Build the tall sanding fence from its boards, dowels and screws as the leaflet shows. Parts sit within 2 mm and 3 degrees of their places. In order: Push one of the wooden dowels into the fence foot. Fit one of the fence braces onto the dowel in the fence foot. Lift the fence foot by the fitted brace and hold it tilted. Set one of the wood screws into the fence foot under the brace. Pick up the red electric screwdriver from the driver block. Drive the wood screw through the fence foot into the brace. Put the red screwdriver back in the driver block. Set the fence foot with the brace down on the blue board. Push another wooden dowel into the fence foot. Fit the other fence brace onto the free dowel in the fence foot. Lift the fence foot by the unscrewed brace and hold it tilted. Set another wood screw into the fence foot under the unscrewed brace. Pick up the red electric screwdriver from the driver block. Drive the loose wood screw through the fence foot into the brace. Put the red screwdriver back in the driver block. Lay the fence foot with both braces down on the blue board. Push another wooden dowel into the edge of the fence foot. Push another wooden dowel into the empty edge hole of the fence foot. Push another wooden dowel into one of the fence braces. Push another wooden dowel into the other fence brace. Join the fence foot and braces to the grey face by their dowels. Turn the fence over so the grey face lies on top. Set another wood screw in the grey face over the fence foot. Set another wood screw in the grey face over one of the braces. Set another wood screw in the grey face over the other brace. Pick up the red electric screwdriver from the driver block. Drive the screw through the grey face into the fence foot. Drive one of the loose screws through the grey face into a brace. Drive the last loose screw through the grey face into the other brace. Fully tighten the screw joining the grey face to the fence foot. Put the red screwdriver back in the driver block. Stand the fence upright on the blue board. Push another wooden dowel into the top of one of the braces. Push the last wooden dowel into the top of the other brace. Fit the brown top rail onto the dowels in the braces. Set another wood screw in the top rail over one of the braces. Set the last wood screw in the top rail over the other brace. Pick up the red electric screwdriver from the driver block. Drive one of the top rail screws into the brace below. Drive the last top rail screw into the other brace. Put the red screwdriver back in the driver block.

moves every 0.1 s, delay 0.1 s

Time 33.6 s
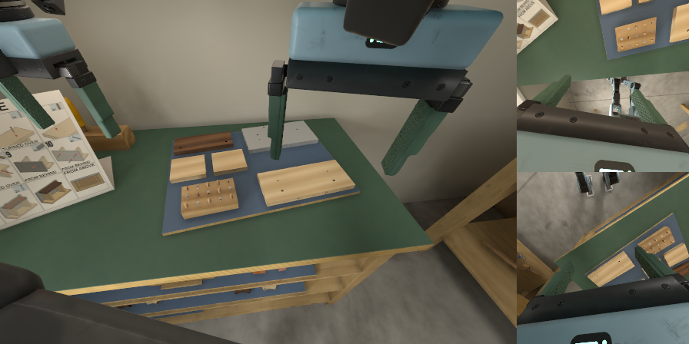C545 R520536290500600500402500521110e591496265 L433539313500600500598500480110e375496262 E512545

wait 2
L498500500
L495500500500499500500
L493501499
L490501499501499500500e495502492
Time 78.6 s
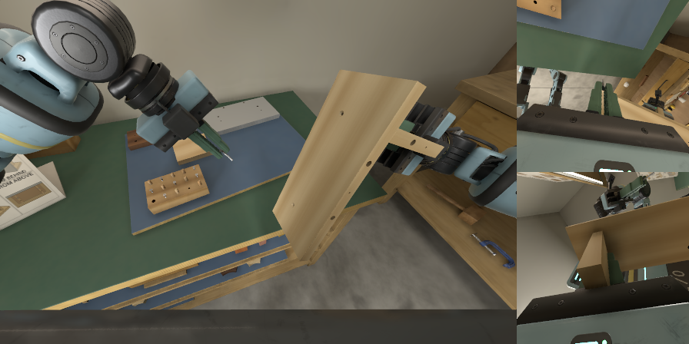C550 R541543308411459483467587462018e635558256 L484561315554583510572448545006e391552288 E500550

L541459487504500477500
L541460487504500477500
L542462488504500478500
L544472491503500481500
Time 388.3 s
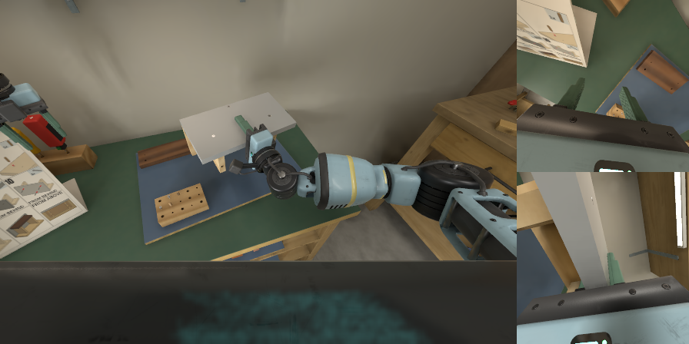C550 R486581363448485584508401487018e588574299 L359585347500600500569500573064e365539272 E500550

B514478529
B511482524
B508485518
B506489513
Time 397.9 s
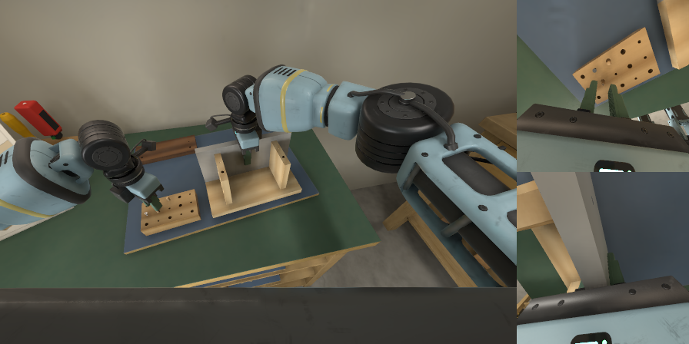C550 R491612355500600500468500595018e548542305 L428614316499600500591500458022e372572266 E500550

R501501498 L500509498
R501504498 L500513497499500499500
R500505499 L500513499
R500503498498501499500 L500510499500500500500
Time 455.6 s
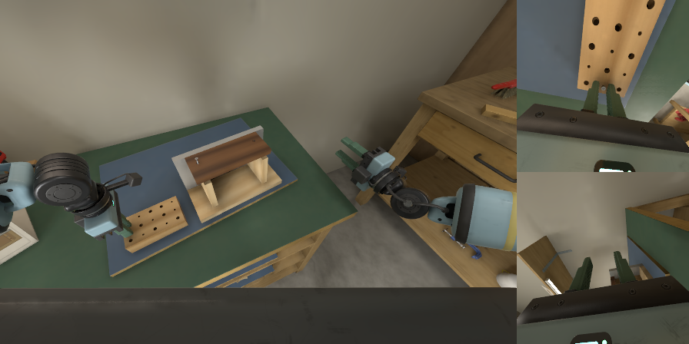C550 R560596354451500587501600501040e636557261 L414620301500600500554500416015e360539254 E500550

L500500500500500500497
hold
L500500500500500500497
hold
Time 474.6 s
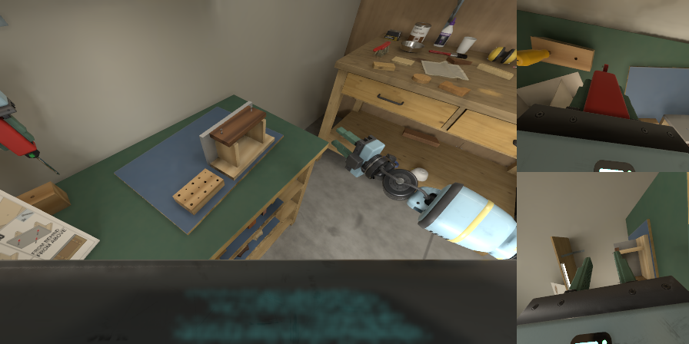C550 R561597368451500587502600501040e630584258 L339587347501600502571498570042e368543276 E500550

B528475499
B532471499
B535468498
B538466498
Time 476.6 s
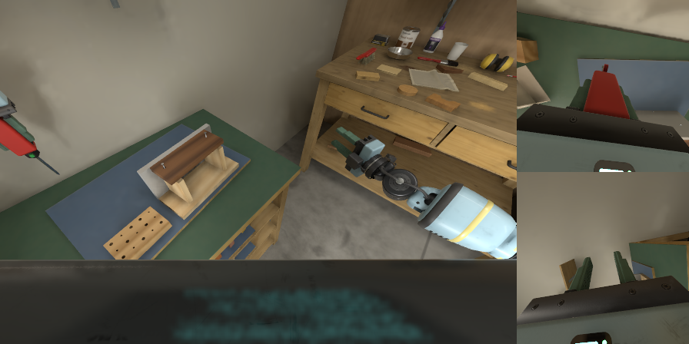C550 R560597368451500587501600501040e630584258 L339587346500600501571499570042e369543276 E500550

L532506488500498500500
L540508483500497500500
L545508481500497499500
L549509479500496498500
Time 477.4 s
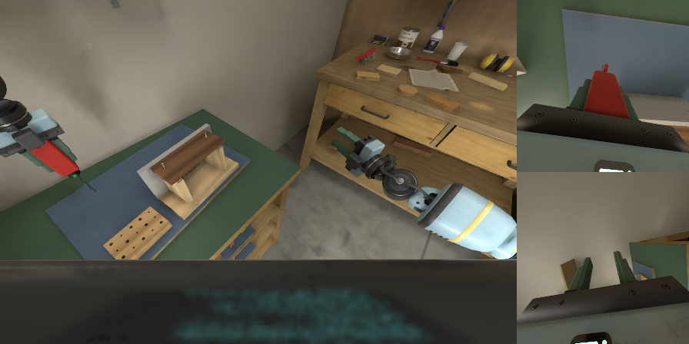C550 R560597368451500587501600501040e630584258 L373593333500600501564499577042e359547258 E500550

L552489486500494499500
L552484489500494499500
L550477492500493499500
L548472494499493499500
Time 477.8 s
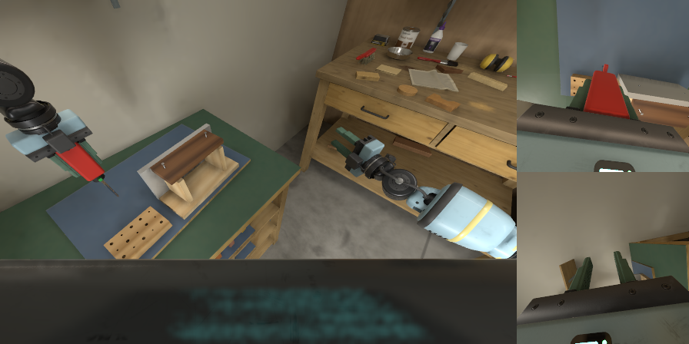C550 R560598368451500587501600501040e630584258 L395589328501600501558499582042e360547260 E500550

L547470496499493500500e512491526
L547469497500492500500e515489528
L546469500500492500500e518489530
L541468507500492499500e522484532
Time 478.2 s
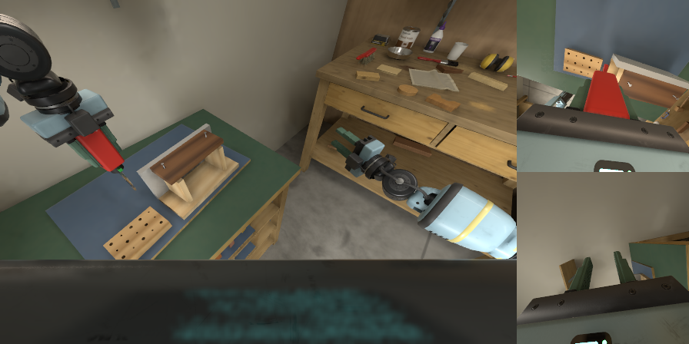C550 R560597368451500587501600501040e630584258 L416576326501600500548499588042e365544270 E500550

L532468520499491499500e524474530
L522472531500491500500e525470526
L512481537500492500500e523474521
L504493533500493500500e518483515
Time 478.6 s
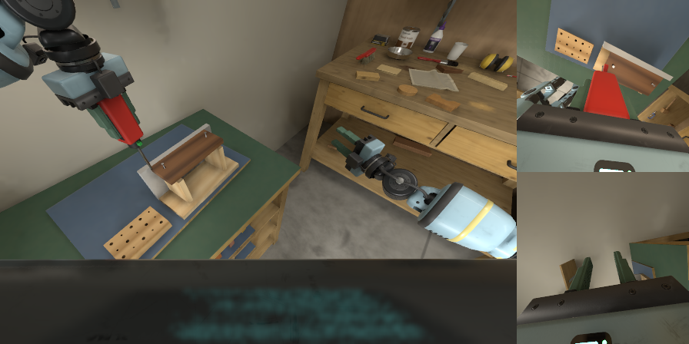C550 R560597368451500587501600501040e630584258 L428564336502600499536500593042e375534283 E500550

L500499519e509492507
L500499506
hold
hold
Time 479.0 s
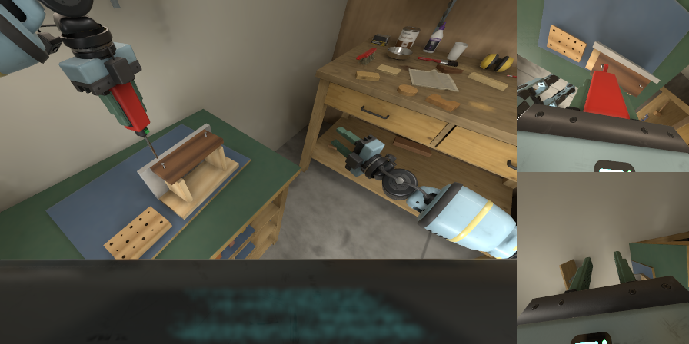C550 R560598368451500587501600501040e630584258 L429563343502600499532500595042e380529288 E500550

hold
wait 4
L499499499
hold
hold
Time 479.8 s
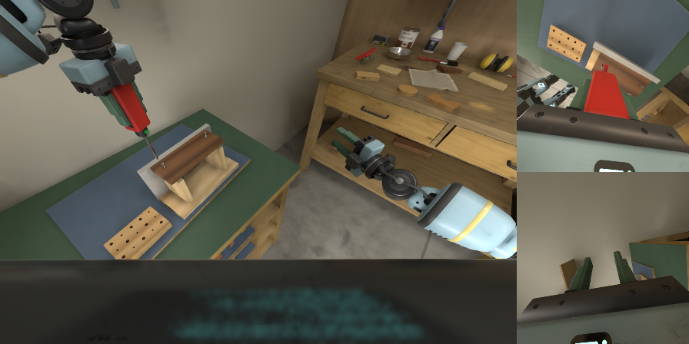C550 R560598368451500587501600501040e630584258 L429564343502600500532500595042e380529287 E500550

hold
L503503499
L506507498
L505508498
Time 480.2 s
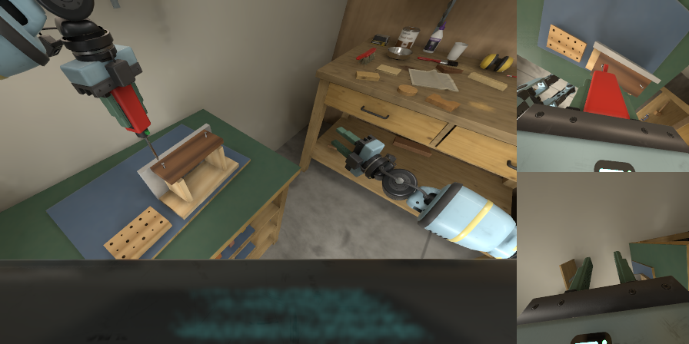C550 R560598368451500587501600501040e630584258 L429565343502600500532500595042e380530287 E500550

L503506499
L501506499
L501505499
L500505499
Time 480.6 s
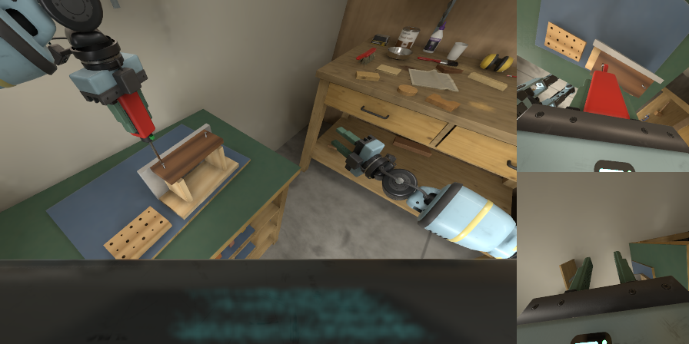C550 R560597368451500587501600501040e630584258 L431567342502600500532500595042e380531288 E500550

L500507500
L500509500
L500509500
L499510500
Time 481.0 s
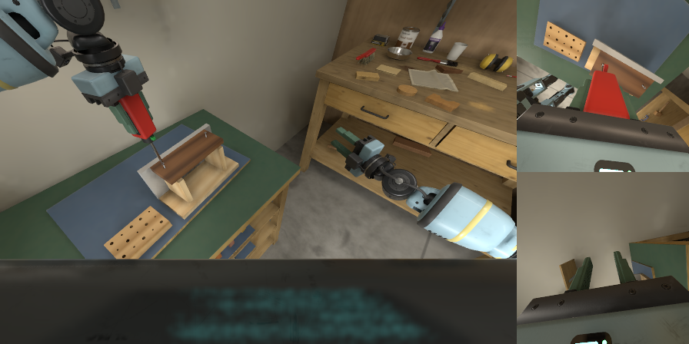C550 R560598368451500587501600501040e630584258 L431568342502600501532499595042e379531288 E500550

L499512500
L499513500
hold
hold
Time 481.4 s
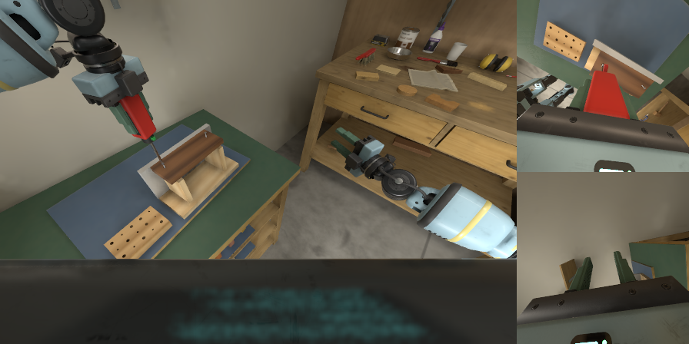C550 R560598368451500587501600501040e629584258 L430568343502600501532499595042e379532288 E500550

L500514500
hold
hold
L499514500
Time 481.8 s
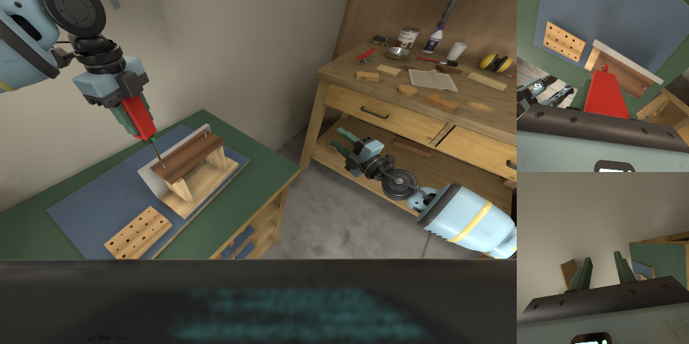C550 R560598368451500587501600501040e629584258 L430569343501600501531499595042e379532288 E500550

L499514500
hold
L500514501
L500514501
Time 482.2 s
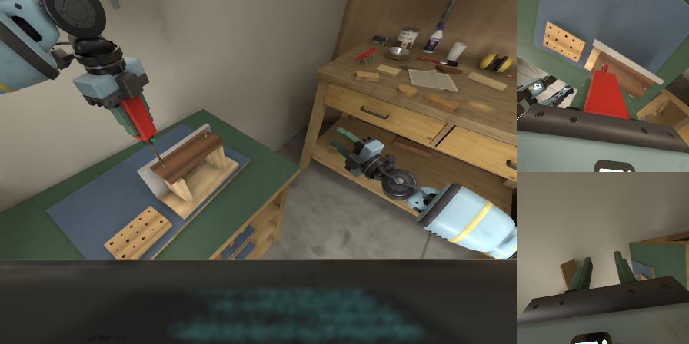C550 R560598368451500587501600501040e629584258 L430569342501600501531499595042e379532288 E500550

L500515500
hold
L499515500
hold
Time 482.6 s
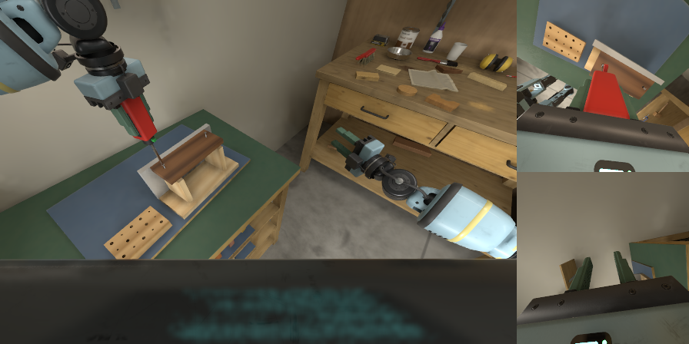C550 R560598368451500587501600501040e629584258 L430569342501600501531499595042e379532288 E500550

hold
hold
hold
hold
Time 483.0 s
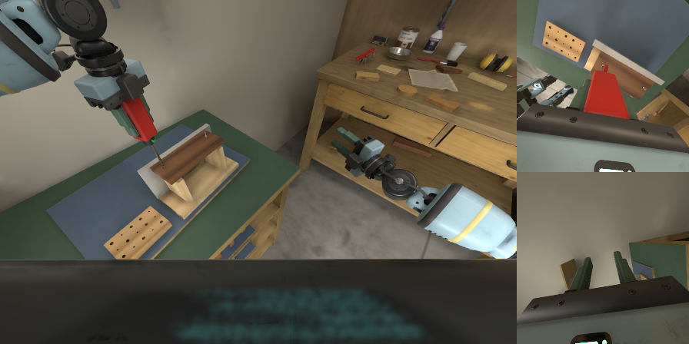C550 R560598368451500587501600501040e629584258 L430570342501600501531499595042e379532288 E500550

hold
L500513500
L500513500
hold
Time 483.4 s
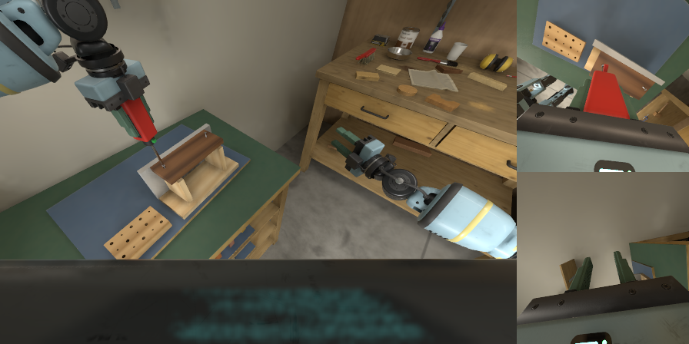C550 R560597368451500587501600501040e630584258 L430570342501600501531499595042e379532288 E500550

L500513501
L500513500
L500513500
hold
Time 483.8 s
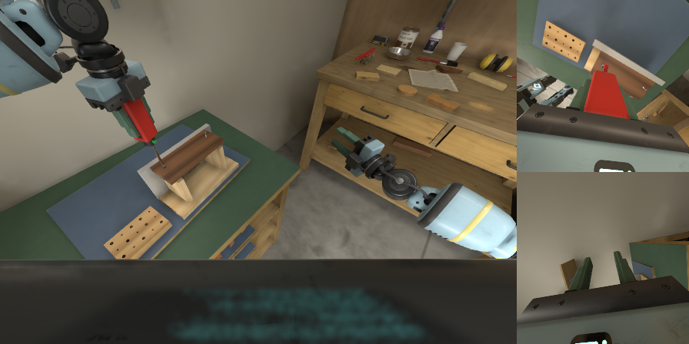C550 R560597368451500587501600501040e630584258 L430571342501600501531499595042e379533288 E500550

L499514500
hold
hold
L500514501
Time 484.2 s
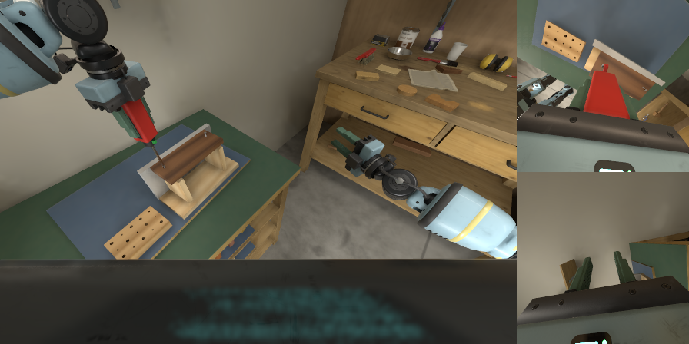C550 R560597368451500587501600501040e630584258 L430571342502600501531499595042e379533288 E500550

hold
L500514500
hold
L499514500
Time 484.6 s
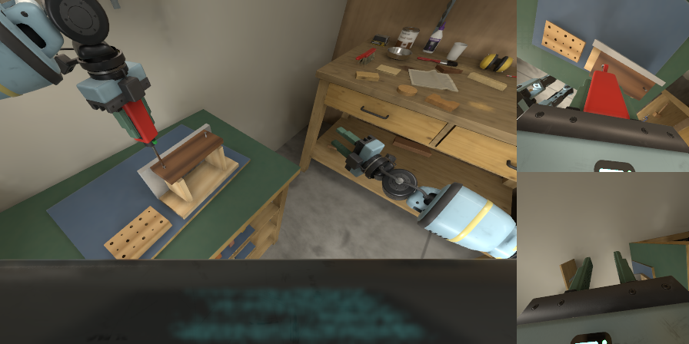C550 R560597368451500587501600501040e629584258 L430571342501600501531499595042e379533288 E500550

hold
L500514500
L500515500
hold
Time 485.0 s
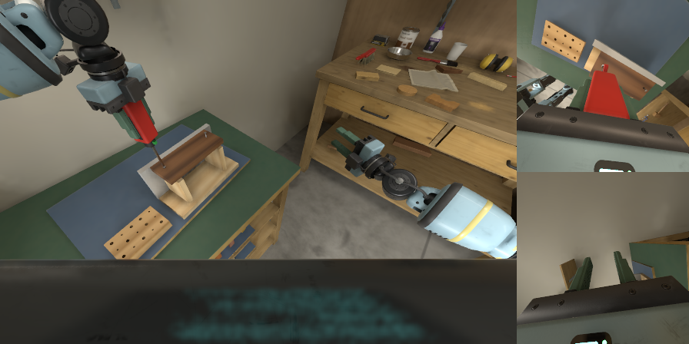C550 R560597368451500587501600501040e630584258 L430571342501600501530499595042e379533288 E500550

hold
L499515501
hold
L500515500
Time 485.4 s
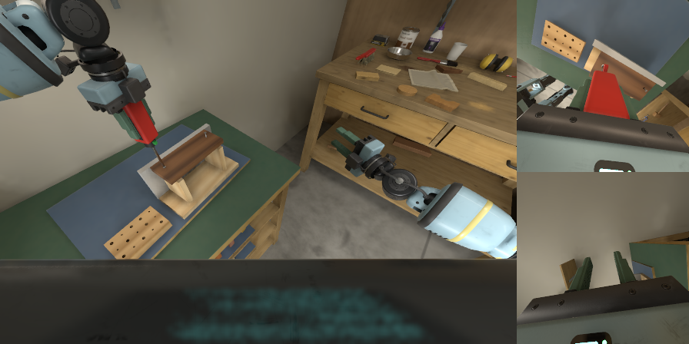C550 R560597368451500587501600501040e629584258 L430572343502600501530499595042e379533288 E500550

L500515500
hold
L499515500
L499516500
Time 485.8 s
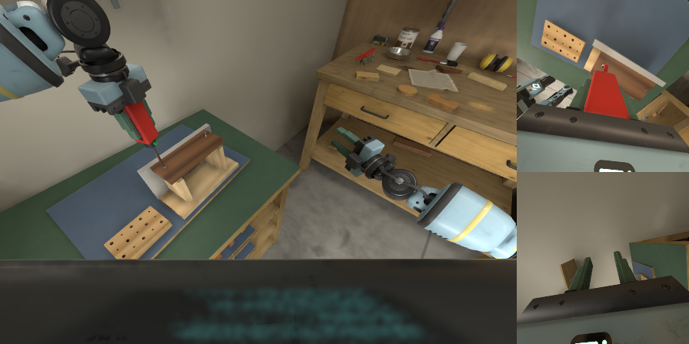C550 R560597368451500587501600501040e629584258 L430572342501600501530499595042e379533288 E500550

hold
hold
hold
hold
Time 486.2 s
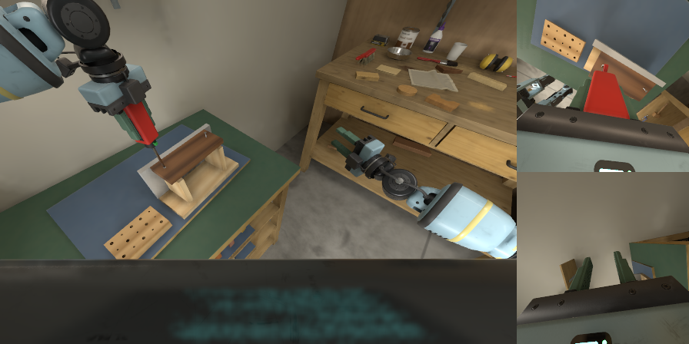C550 R560597368451500587501600501040e629584258 L430572342502600501530499596042e378534288 E500550

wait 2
L500505501
L500493501498503500500
L501476504499505500500
L505463509500506500500e513480508
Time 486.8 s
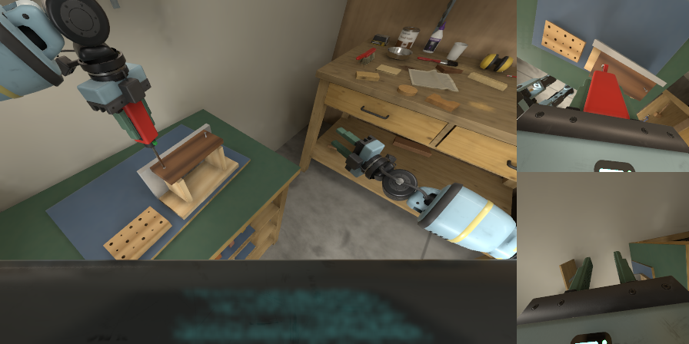C550 R560598368451500587501600501040e630584258 L430571342502600500532500595042e379533287 E500550

L515471522500514500500e525482517
L523488536500522501500e537491526
L526496544500525501500e544494528
L526498545500526500500e547495527
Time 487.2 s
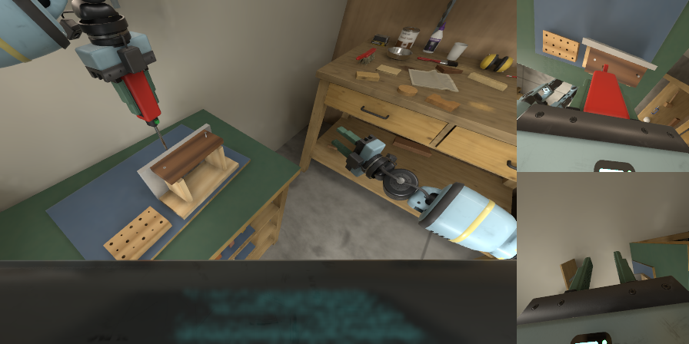C550 R560597368451500587501600501040e630584258 L436560351502600499551500586042e389527295 E500550

L525498542500525500500e549496524
L524498540501524500500e554495521
L522502537501522501500
L521508533501520501500
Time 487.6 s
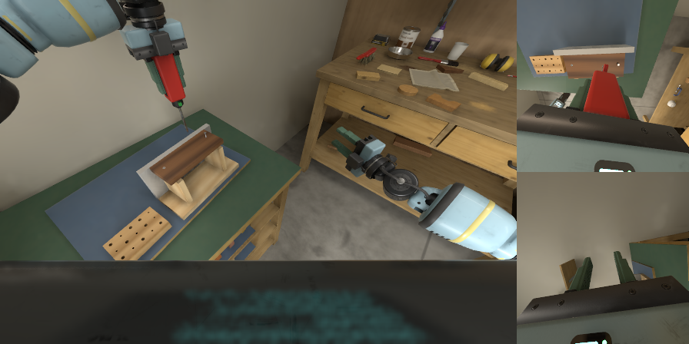C550 R560597368451500587501600501040e630584258 L447559369502600498579499562042e411525305 E500550

L515512522500514501500
L506507510500507500500
L500502502501502500500
hold
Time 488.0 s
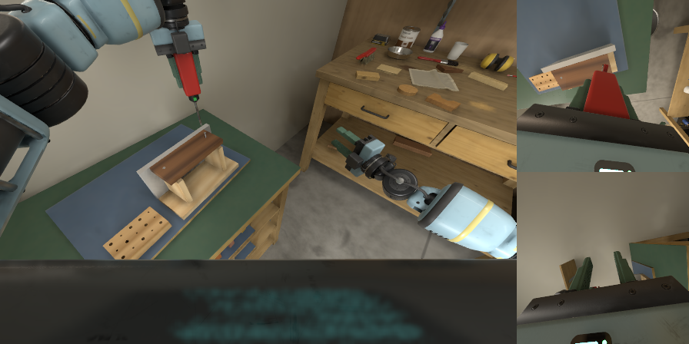C550 R560597368451500587501600501040e630584258 L453562379502600498590499544042e428525309 E500550

hold
hold
hold
hold
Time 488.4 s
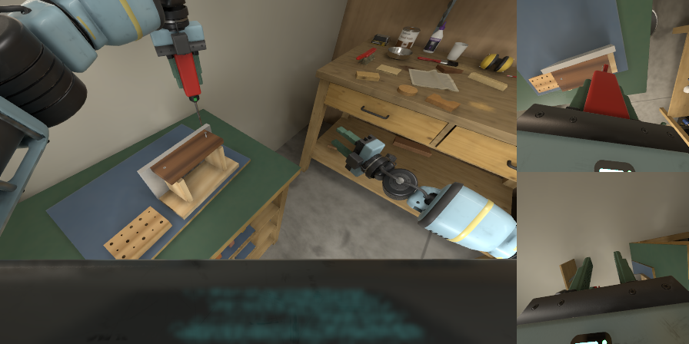C550 R560597368451500587501600501040e630584258 L453563379502600499590499544042e427525309 E500550

hold
hold
hold
L500501500
hold
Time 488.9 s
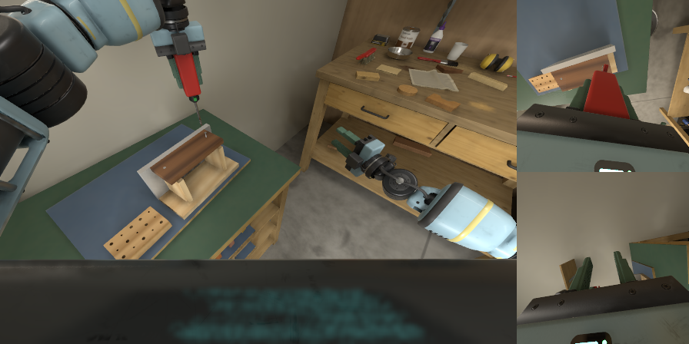C550 R560597368451500587501600501040e630584258 L453563379502600499590499544042e427525309 E500550

hold
hold
L503505497
L505510495499500499500
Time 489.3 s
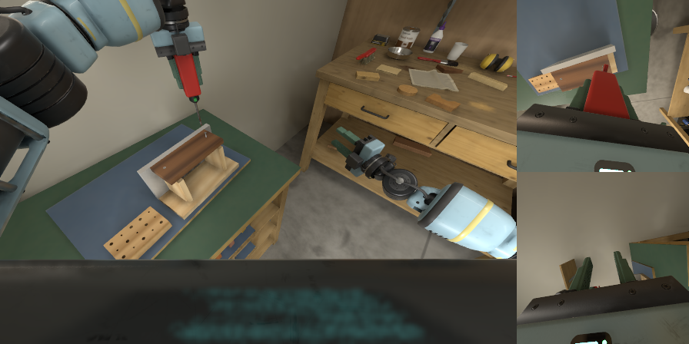C550 R560597368451500587501600501040e630584258 L453563379502600499590499544042e427525309 E500550

L505512495
L504510496
L503508498
L501507499499500500500
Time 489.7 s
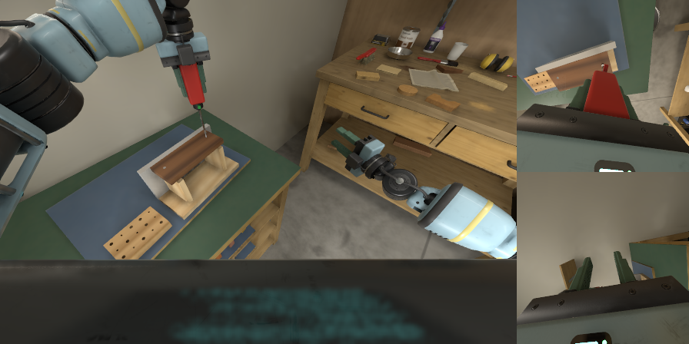C550 R560597368451500587501600501040e630584258 L455568377502600498590499544042e424528309 E500550

L500507500
L500509500
L500511500
L500511500
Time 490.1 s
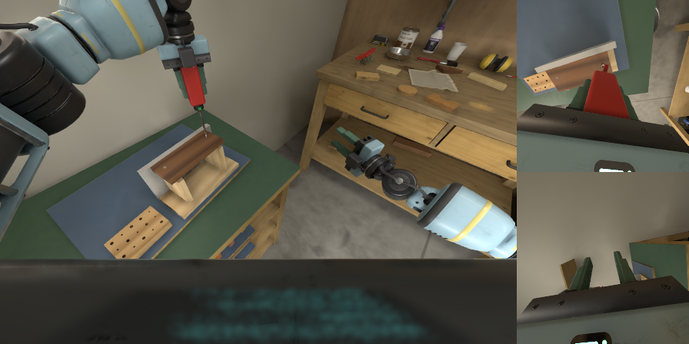C550 R560598368451500587501600501040e630584258 L455569378502600499590499544042e424529310 E500550

L500512500
L500514500
hold
L500515501
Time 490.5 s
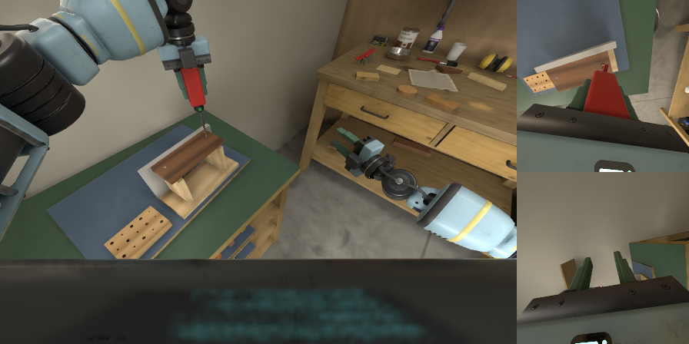C550 R560598368451500587501600501040e629584259 L455569378502600499590499544042e424529310 E500550

hold
L500515501
L500516501
hold
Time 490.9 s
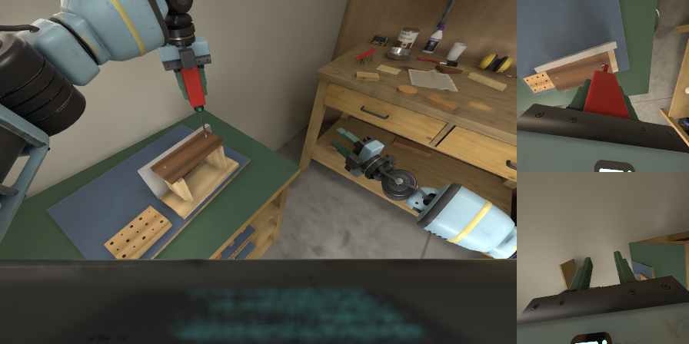C550 R560598368451500587501600501040e629584259 L455569378501600499590499545042e424530310 E500550

L501516501
hold
L501516501
L500516501
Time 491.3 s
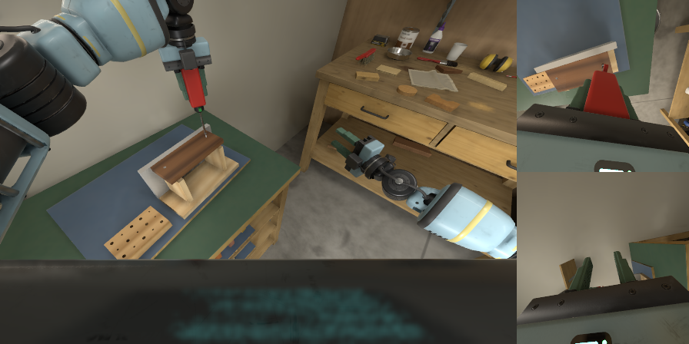C550 R560598368451500587501600501040e630584258 L455570378501600499589499545042e424530310 E500550

L500516501
L500516501
L501517501
hold
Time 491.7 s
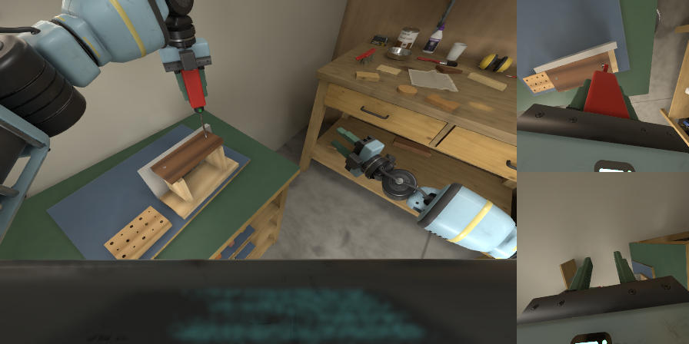C550 R560598368451500587501600501040e630584258 L455570378501600499589499545042e424530310 E500550

hold
hold
hold
hold
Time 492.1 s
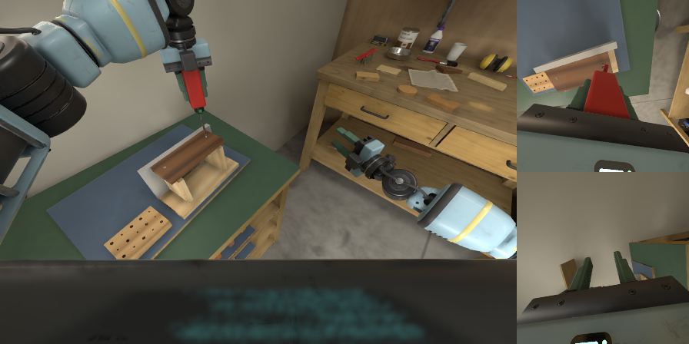C550 R560598368451500587501600501040e630584258 L455570378501600499589500545042e424530310 E500550

hold
hold
L501515500
hold
